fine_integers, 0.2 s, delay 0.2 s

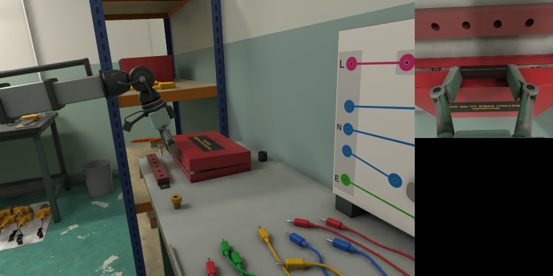R 765 -52 59, 27 -1 -96, 1 100 -1, 67. Camera 611 -871 310, 30 92 -26, 94 -33 -8
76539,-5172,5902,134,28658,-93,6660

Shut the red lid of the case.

75965,-5176,5332,140,28982,-62,5643
